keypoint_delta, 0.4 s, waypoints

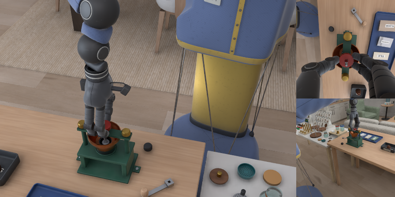R -133 738 714, 0 100 1, -26 1 -97, 34, tips 0 -29 176, 15 28 178, -15 28 178. Camera 925, 0 67 74, 100 0 0

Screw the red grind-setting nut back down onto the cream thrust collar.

R500500500483499510516500490t500496500i500504500m500504500
